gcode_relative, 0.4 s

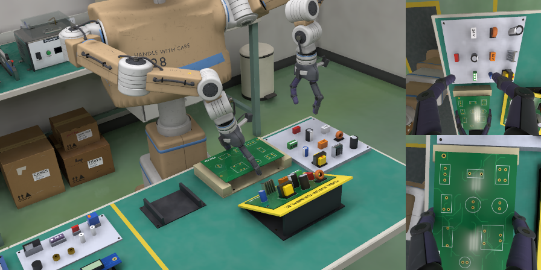R 368 105 35, -8 33 -94, 98 19 -2, 126, tips 0 -76 144, 0 76 144. L 332 348 147, 0 0 -100, 98 19 0, 71, tips 0 44 146, 0 -43 147. Base. Camera 1539 -429 898, -81 28 -51, 38 92 -8

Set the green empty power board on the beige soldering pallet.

T1 G91 G1 X-0.3 Y0.3 Z-9.3 A0.0 B0.0 C0.0 S120.7
T2 G91 G1 X0.0 Y0.0 Z0.0 A0.0 B0.0 C0.0 S70.8
